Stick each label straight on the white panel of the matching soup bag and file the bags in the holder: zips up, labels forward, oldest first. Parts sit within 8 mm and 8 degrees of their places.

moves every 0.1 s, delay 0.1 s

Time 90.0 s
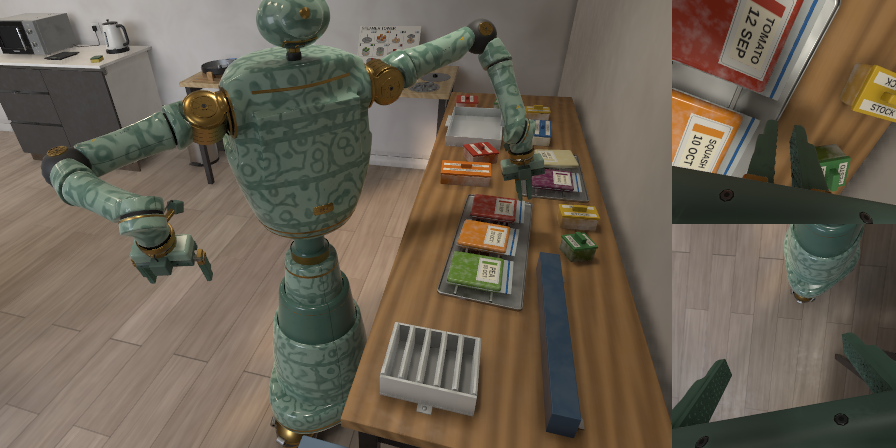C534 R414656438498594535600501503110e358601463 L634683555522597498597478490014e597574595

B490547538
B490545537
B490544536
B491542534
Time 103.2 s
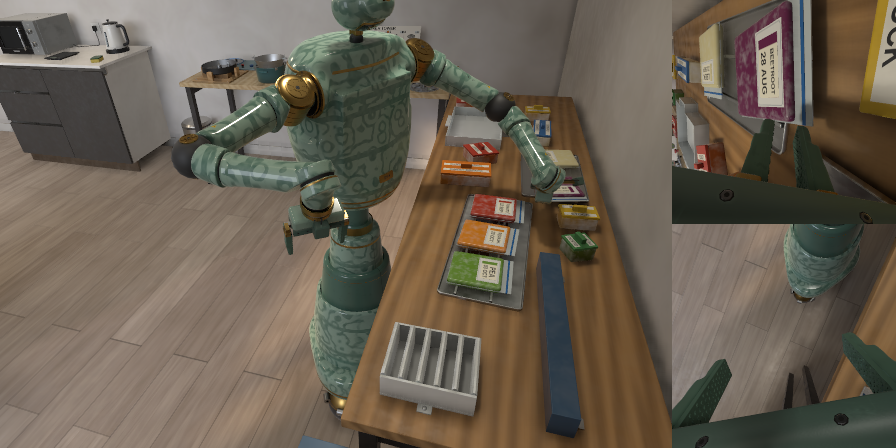C534 R477656460489594533596501529110e416601471 L661698579535563569471578445021e621632603

L500492500
L500483501500499500540
L501477503499495499540
L502475505497491497540
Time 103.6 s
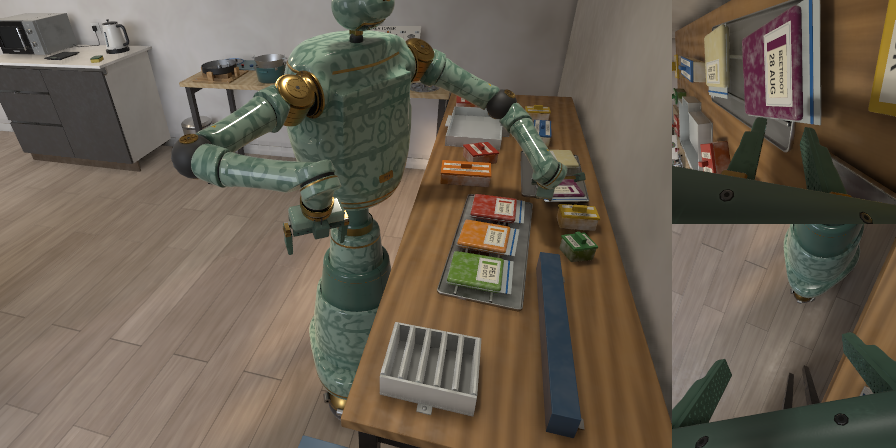C534 R477656460489594533596501529110e416601471 L661692579534563570473578443061e623628605

L504481508494485495540
L505489510493479494532
L506495511492476494500
L507497511491476494500
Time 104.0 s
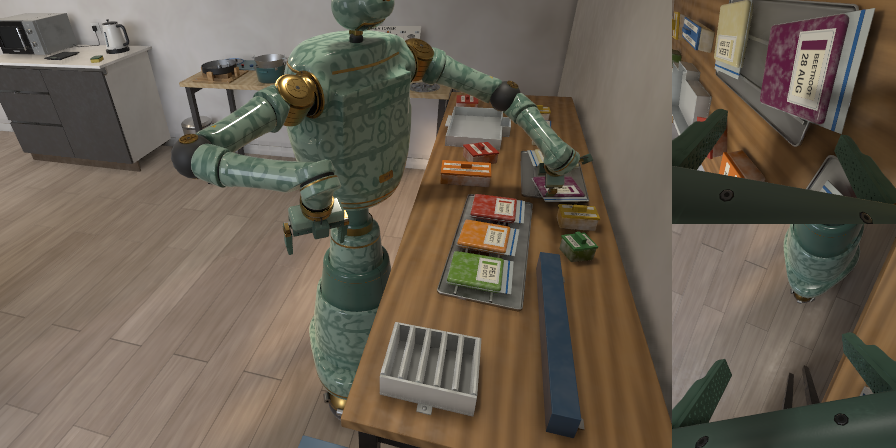C534 R477656460489594533596501529110e417601471 L663686583519568571498573431107e626623607

L507498511490475493500
L506498511491475493500
L507498511491475493500
L507498510491475493500
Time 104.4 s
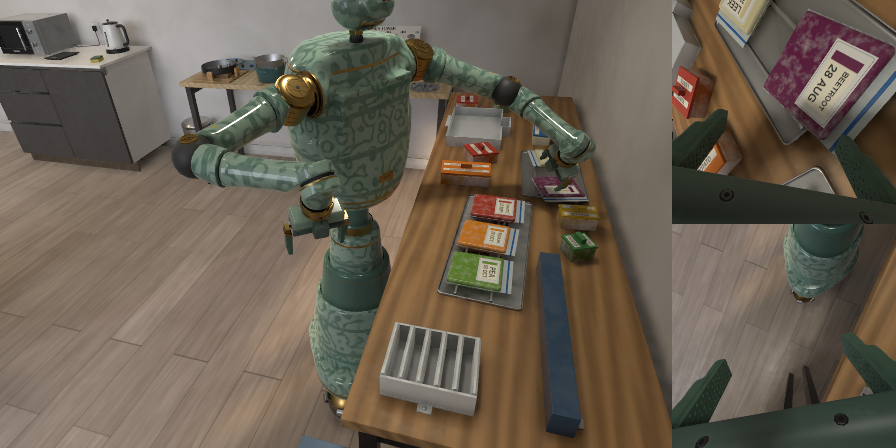C534 R477656460489594533596501529110e416601471 L666686589499577564538559429107e627621610

L507498510490475493500
L507498509490475493500
L508498510491475493500
L508499509491476493500
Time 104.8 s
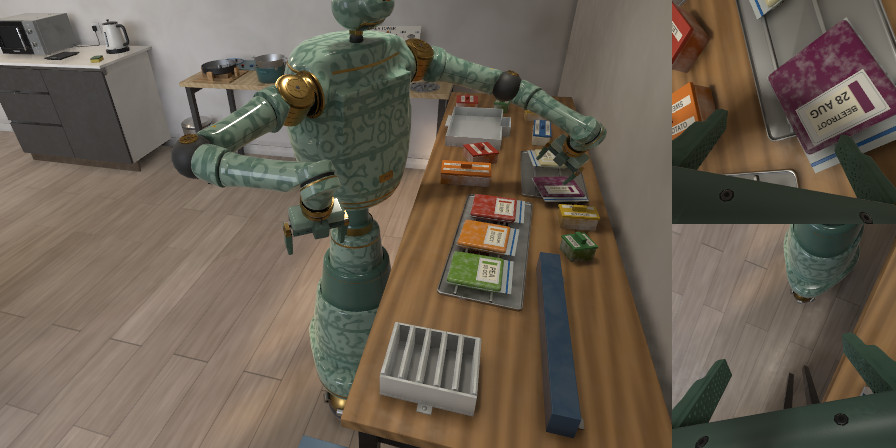C534 R477656460489594533596501529110e416601471 L669685593487586550569544443107e628618615

L508498509491476493500
L509498509491475493500
L509498508490475493500
L509498508490475493500
